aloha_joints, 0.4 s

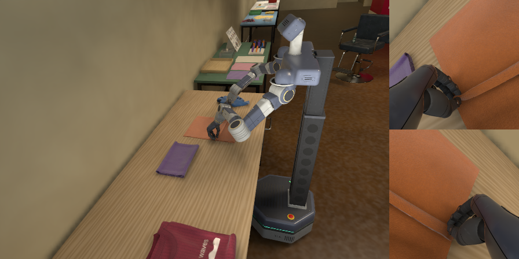R joints 47 67 -108 102 39 -69 73, 452 -145 850, -21 2 -98, 98 -7 -21, 0, tips 17 45 122, 21 54 125, 4 54 125, -12 49 122, -27 51 109. L joints 42 63 -102 97 39 -69 62, 471 116 849, -21 1 -98, -98 7 21, 0, tips 16 -41 123, 22 -55 126, 4 -54 125, -12 -49 122, -28 -51 109. Torso joints 620. Base. Camera 114 1456 1801, 30 -79 -54, -95 -30 -9
[0.727, 1.093, -1.784, 1.687, 0.682, -1.206, 1.073, 0.00, 0.016, -0.041, 0.123, 0.022, -0.055, 0.126, 0.004, -0.054, 0.125, -0.012, -0.049, 0.122, -0.028, -0.051, 0.109, 0.813, 1.166, -1.890, 1.781, 0.674, -1.211, 1.273, 0.00, 0.017, 0.045, 0.122, 0.021, 0.054, 0.125, 0.004, 0.054, 0.125, -0.012, 0.049, 0.122, -0.027, 0.051, 0.109, 0.620, 0.000, 0.000, 0.000]

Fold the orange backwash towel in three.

[0.727, 1.094, -1.782, 1.685, 0.683, -1.205, 1.072, 0.00, 0.016, -0.048, 0.120, 0.021, -0.051, 0.124, 0.004, -0.055, 0.124, -0.013, -0.055, 0.122, -0.029, -0.056, 0.110, 0.811, 1.165, -1.889, 1.777, 0.675, -1.210, 1.270, 0.00, 0.017, 0.049, 0.119, 0.020, 0.052, 0.123, 0.004, 0.054, 0.124, -0.013, 0.055, 0.122, -0.028, 0.055, 0.109, 0.620, 0.000, 0.000, 0.000]
